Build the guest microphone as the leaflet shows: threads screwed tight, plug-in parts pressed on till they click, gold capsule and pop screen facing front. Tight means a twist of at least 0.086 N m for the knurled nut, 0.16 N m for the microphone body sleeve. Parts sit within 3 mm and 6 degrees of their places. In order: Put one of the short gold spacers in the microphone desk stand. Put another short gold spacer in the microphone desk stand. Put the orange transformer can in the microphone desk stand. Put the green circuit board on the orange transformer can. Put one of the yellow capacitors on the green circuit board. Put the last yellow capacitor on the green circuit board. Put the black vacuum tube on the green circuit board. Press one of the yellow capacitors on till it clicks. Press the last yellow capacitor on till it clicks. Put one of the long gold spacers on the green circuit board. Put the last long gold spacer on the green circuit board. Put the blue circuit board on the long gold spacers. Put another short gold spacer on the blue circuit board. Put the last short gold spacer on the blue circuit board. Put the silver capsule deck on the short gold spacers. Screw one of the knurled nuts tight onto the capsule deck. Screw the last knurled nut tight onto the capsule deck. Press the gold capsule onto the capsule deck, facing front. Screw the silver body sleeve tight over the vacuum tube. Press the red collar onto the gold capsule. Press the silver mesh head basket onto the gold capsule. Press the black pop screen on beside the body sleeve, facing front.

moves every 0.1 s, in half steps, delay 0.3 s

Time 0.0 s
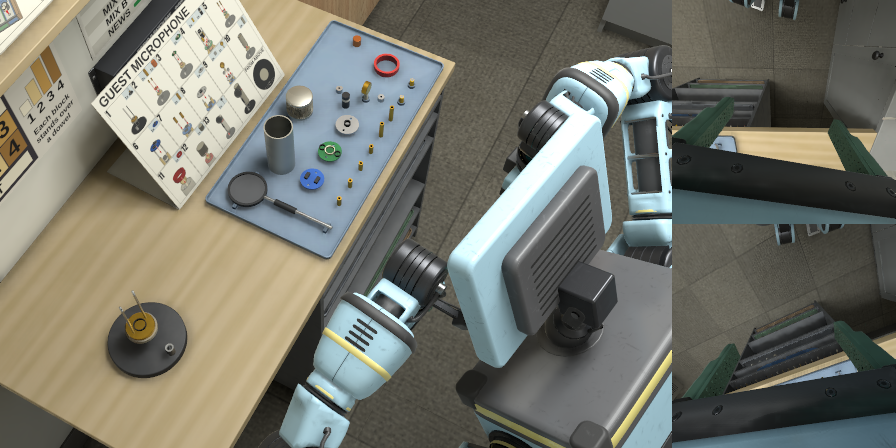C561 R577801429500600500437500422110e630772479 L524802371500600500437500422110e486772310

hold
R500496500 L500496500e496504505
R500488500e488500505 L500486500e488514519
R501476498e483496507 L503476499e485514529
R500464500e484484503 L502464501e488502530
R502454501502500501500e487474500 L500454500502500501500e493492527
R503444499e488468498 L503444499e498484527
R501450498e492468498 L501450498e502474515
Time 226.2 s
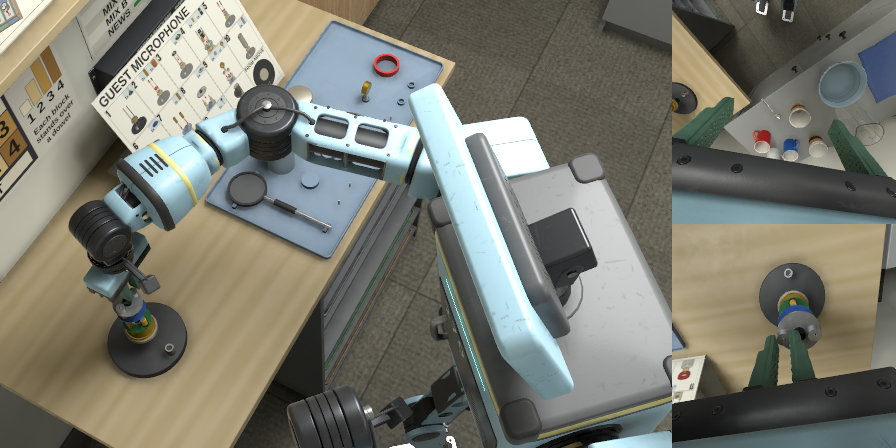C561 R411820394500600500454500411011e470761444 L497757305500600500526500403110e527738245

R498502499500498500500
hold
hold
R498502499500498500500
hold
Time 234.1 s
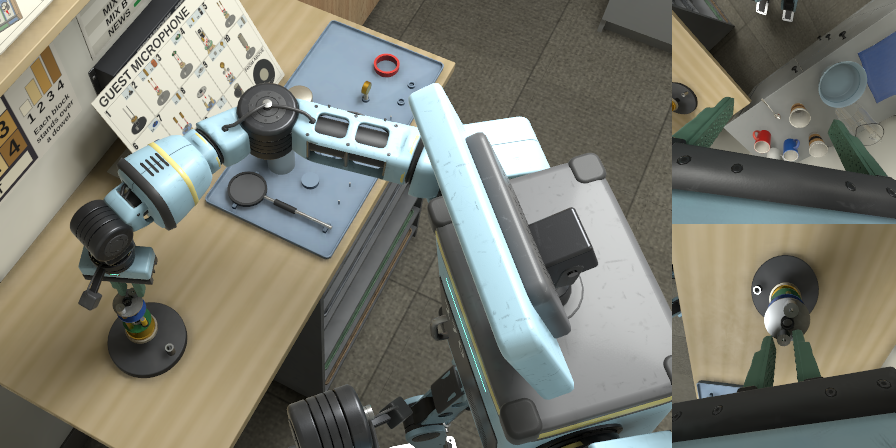C561 R411820394500600500400500500021e470761445 L497757305500600500526500403110e527738245

R498502499501404498500
R498502499501404498500
R499502502500426500500e500498500
R500500500500464500500
hold
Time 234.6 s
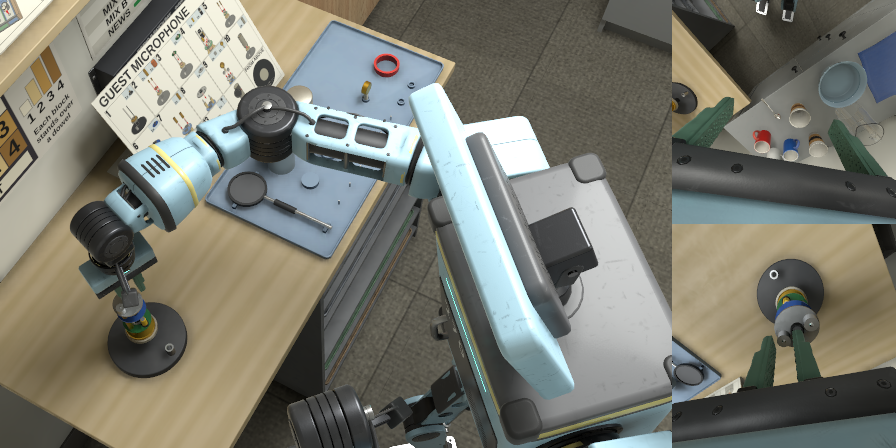C561 R410821394500600500435500424021e470763444 L497757305500600500526500403110e527738245

hold
R500502500500500500479
hold
hold
hold
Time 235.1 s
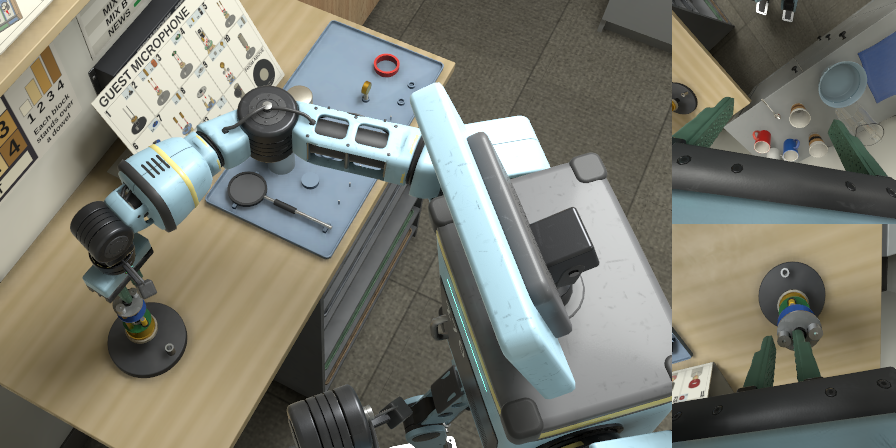C561 R410821394499600500448500415017e470763444 L496757305500600500526500403110e527738245

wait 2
R500500500500532500500
R500500500500562500500
R500500500500574500500
R500500500499570502500
R500500500499544502500
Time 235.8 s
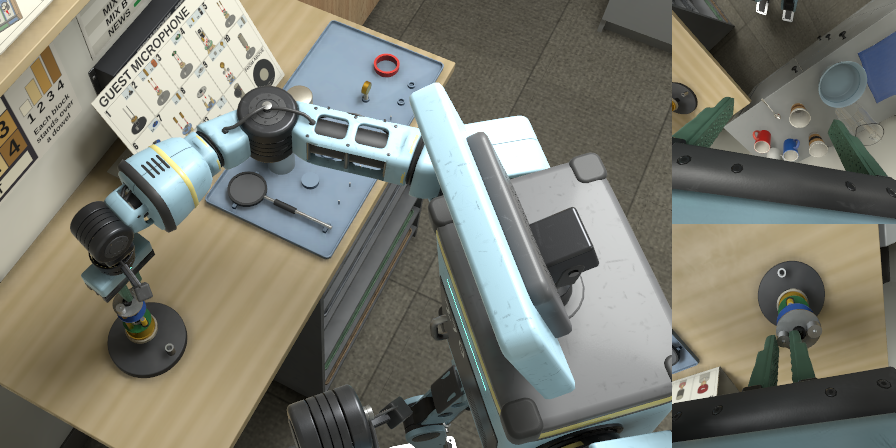C561 R410821394500600500431500428014e470763444 L497757305500600500526500403110e527738245

hold
R500500500500504500500
hold
hold
R500500500500500500510
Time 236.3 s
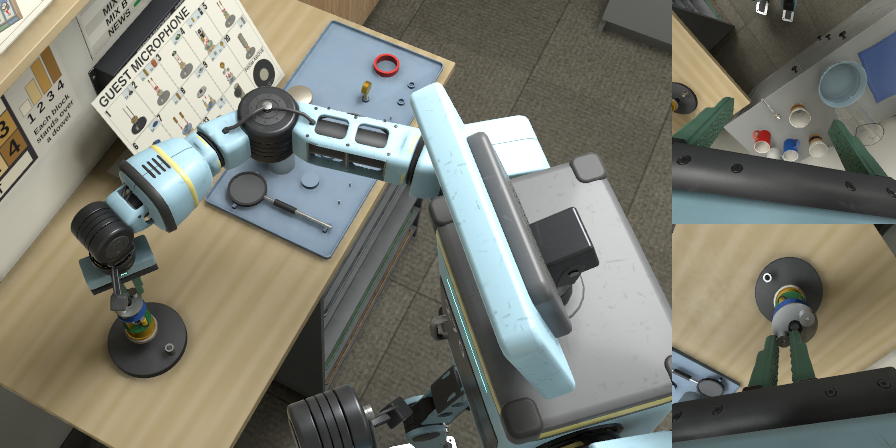C561 R411821394499600500411499455014e470763444 L497757305500600500526500403110e527738245

R498500499500500500508
Re498492499
R500500500
hold
hold
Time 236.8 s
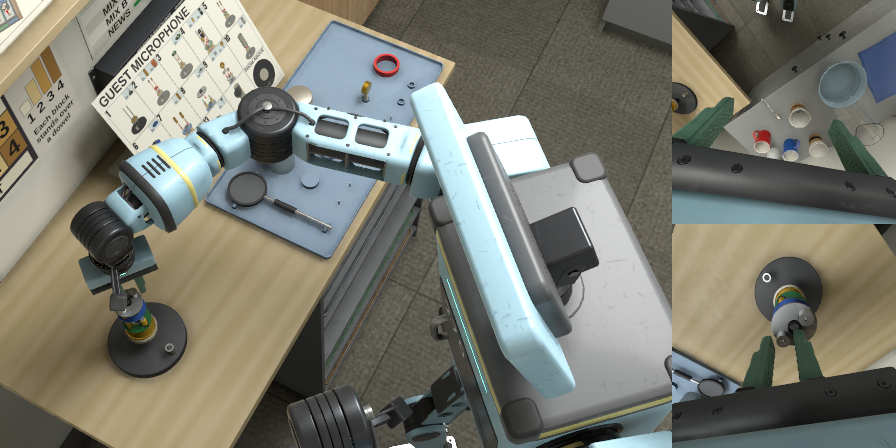C561 R410821394499600500410499456022e470763444 L497757305500600500526500403110e527738245

hold
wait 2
R500488500
R505478506500496500500
R527478536500484500500
R551490571500468500500
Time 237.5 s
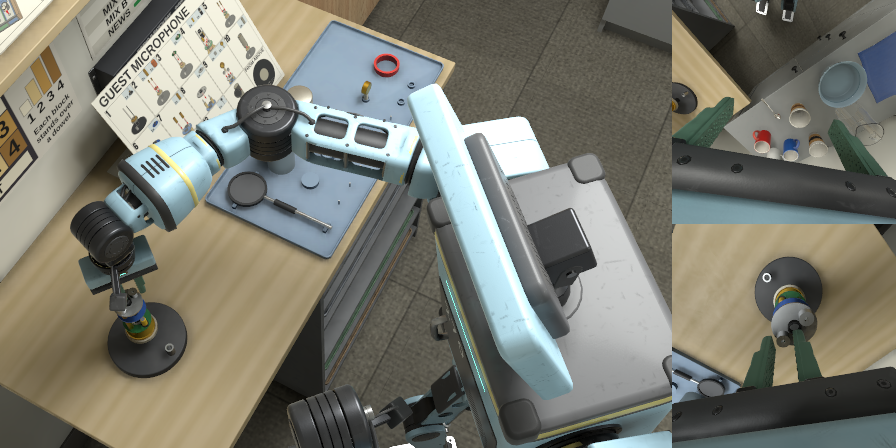C561 R410821394499600500410500455022e470762444 L497757305500600500526500403110e527738245

R568500597499460497500
R574506603499456497500
R576510604501454498500e573504607
R576512604501452498500e580504599
R576514604501452498500e586508592
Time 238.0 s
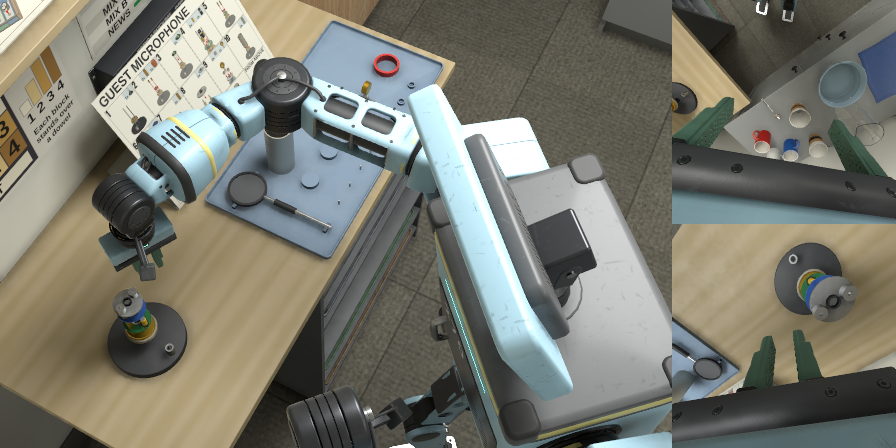C561 R421817410499600500424499435022e480762467 L497757305500600500526500403110e527738245

R578518604501454498506
R576514604499454497500
R574514603499454497500
R574516603501454498500
R576516604501454498500
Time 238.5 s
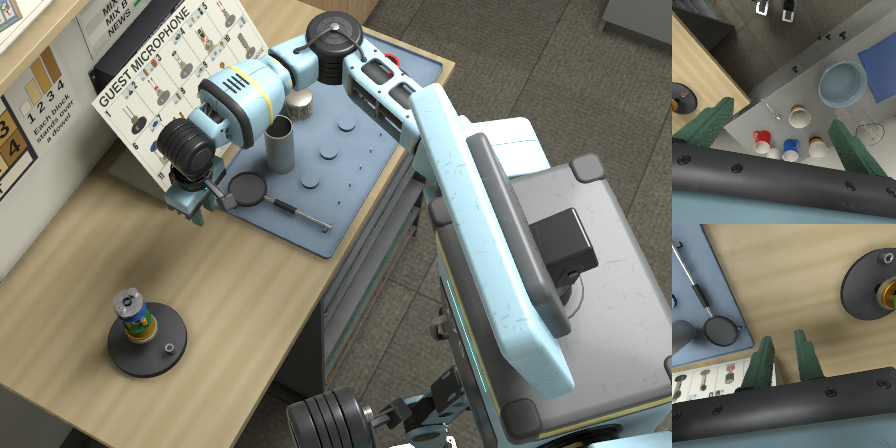C561 R442820439499600500458499409028e504765492 L496757305501600500526500403110e527738245

R577516602501456498500
R575516601501456498500
R575516601501454498500e607514519
R575516601500452500500e603514512
R575518601500454500500e599512504
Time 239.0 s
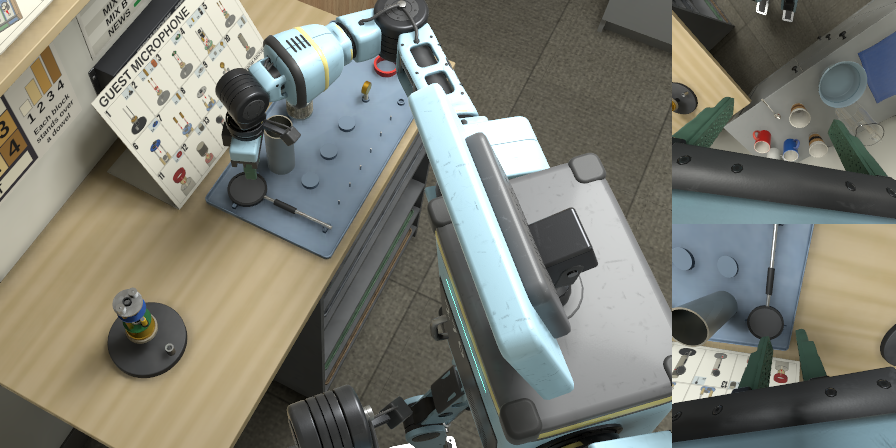C561 R461824467500600499500499400028e534768504 L497757305500600500526500403110e527738245

R574516603500454500500e595506498
R577526602501454496500e582506492
R573518603500454500500e579504489
R575520601500454500500e571502487
R575522601500454500500e559502487
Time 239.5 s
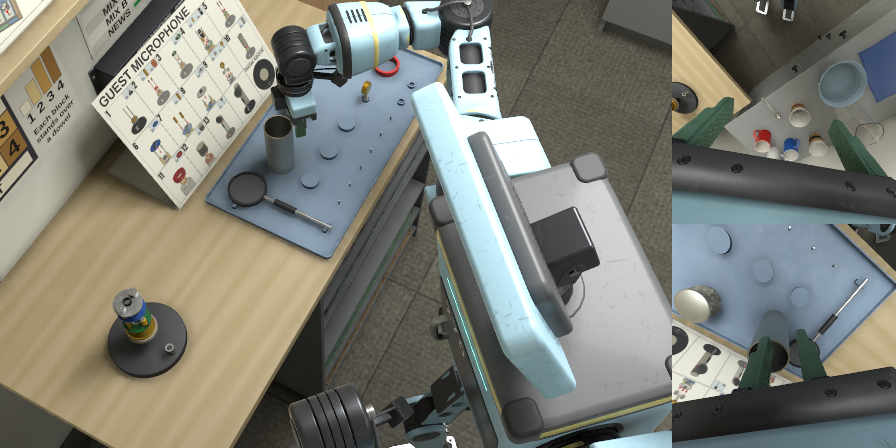C561 R481829495500600499542499409028e560771505 L497758305501600500526500403110e527738245

R573526601500454500500e546502487
R574528599502454501500e537504489
R568532591503458499500e528506490
R556532576500466500500
R538534554500476500500
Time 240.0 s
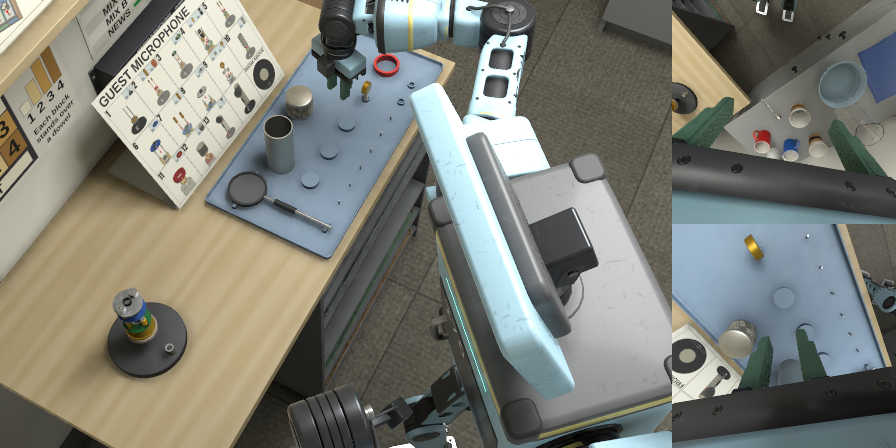C561 R501835523500600499576499435028e576771501 L497757305500600500526500403110e527738245

R523532533502484501500
R510518514
hold
hold
hold
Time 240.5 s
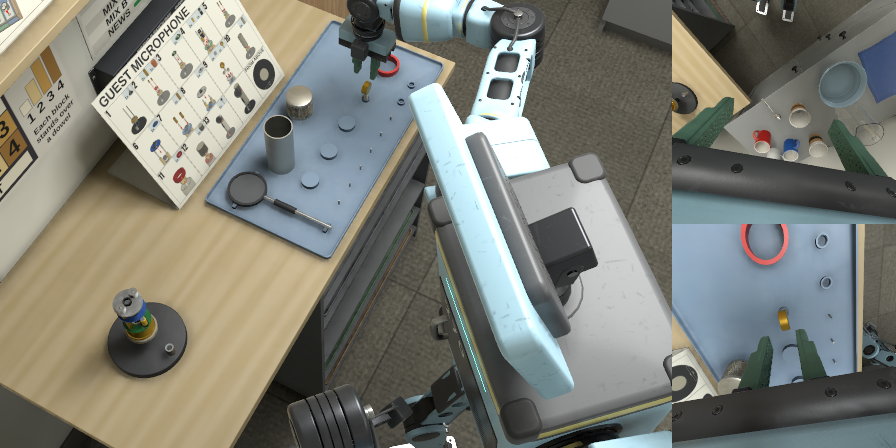C561 R512844539500600500589500455028e578773501 L497757305500600500526500403110e527738245

R498520499
R497542497
R497550497
R496548499
R498538499
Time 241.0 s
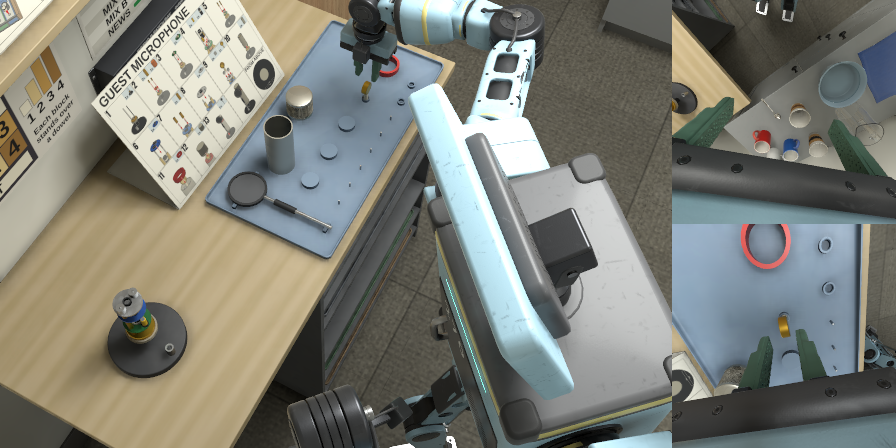C561 R512848539500600500589500455028e577774501 L497757305500600500526500403110e527738245

R500526500
R501512498
R501504498
hold
R500500500500500500472
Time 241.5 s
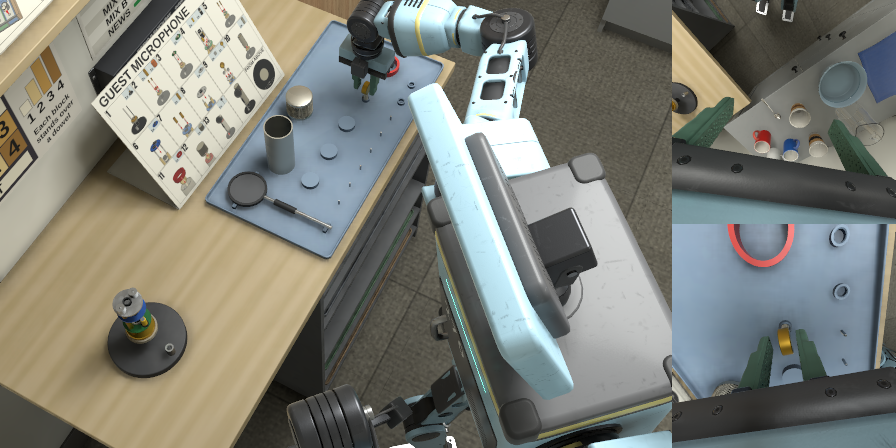C561 R511857539500600500589500455028e575776501 L497757305500600500526500403110e527738245

hold
hold
hold
hold
hold
R500484500e504502499
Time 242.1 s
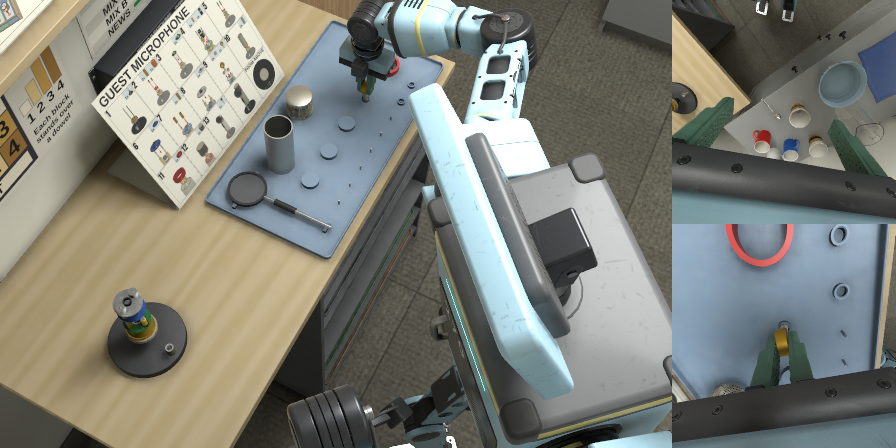C561 R511857539500600500589500455011e575776501 L497757305500600500526500403110e527738245

R497466497e509496499
R486446472e513484498
R474434443e513478498
R459436418e504480499
R451446403e495486503
R447458395498502499500e484492505
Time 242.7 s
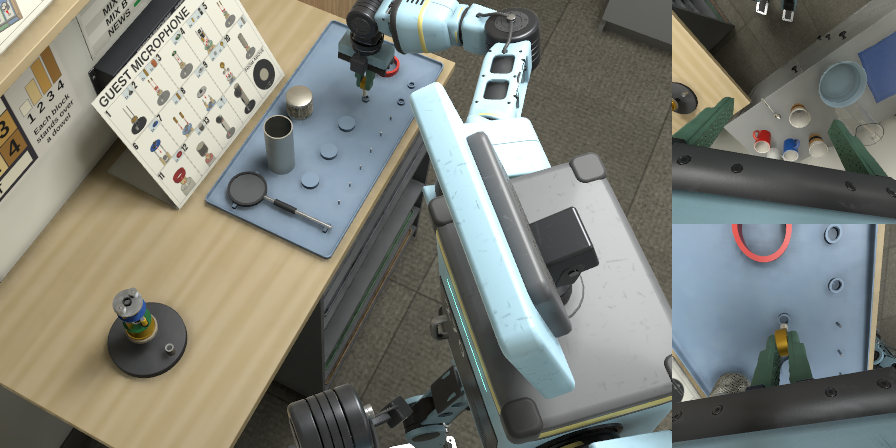C561 R509849535500600500589500455011e577774501 L497757305500600500526500403110e527738245

R446462393498502499500e474494509
R444466390e460496513
R443466388e452496514
R443468390e439496514
R442470392500502500500e424498514
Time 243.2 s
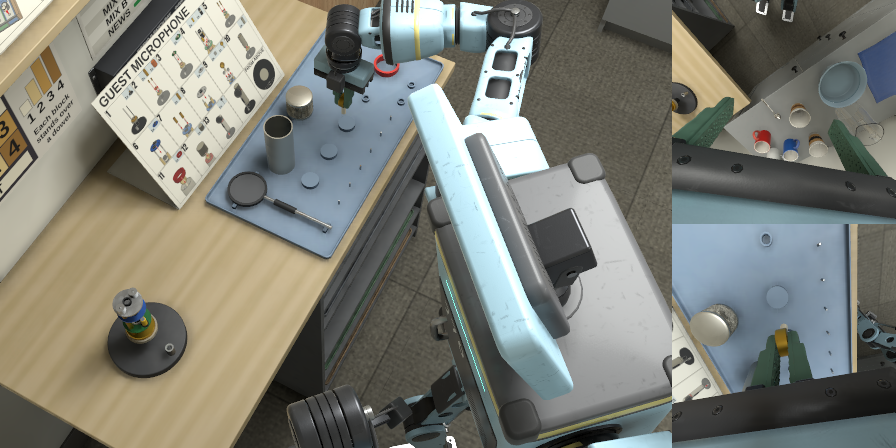C561 R497835507500600500589500454011e572771502 L497757305501600500526500403110e527738245

R438468392e412496512
R434468395e401494507
R434470395
R431470399
R427466399
